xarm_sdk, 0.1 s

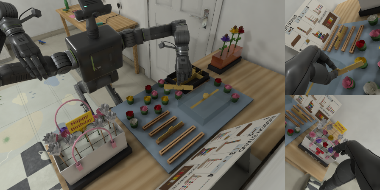R 296 -324 354, 0 0 -100, 99 11 0, 96, tips 15 -12 123, 21 106 124, 4 106 125, -13 107 122, -28 104 102. L 528 215 140, 6 -5 -100, -78 62 -8, 0, tips 15 -39 124, 17 -52 125, 6 -44 67, -10 -41 59, -21 -40 54. Base. Camera 1013 -340 723, -61 41 -67, 60 80 -6
right.set_servo_cartesian([296.1, -323.9, 354.3, 179.9, 0.1, 96.1])
right.set_gripper_position(850)
right.move_thumb(15.0, -12.1, 123.0)
right.move_index(21.1, 105.7, 124.2)
right.move_middle(4.0, 106.4, 125.3)
right.move_ring(-12.5, 106.7, 121.6)
right.move_little(-28.1, 104.4, 102.2)
left.set_servo_cartesian([527.8, 214.8, 140.1, -175.7, -0.2, -128.3])
left.set_gripper_position(0)
left.move_thumb(15.1, -38.5, 124.0)
left.move_index(16.8, -52.2, 125.2)
left.move_middle(6.2, -43.9, 66.7)
left.move_ring(-10.2, -40.7, 59.3)
left.move_little(-21.4, -40.5, 53.8)
base.move(0.0, 0.0, 0.0)

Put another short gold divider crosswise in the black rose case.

right.set_servo_cartesian([295.9, -323.9, 354.4, 179.9, 0.1, 96.1])
right.move_thumb(14.9, -12.0, 123.1)
right.move_index(21.1, 105.6, 124.3)
right.move_ring(-12.6, 106.7, 121.6)
left.set_servo_cartesian([505.5, 259.3, 140.1, -176.2, -0.3, -139.0])
left.set_gripper_position(2)
left.move_thumb(15.8, -43.4, 122.6)
left.move_index(17.5, -47.1, 123.5)
left.move_middle(6.1, -43.9, 66.5)
left.move_ring(-10.0, -40.5, 59.6)
left.move_little(-21.2, -40.1, 54.2)
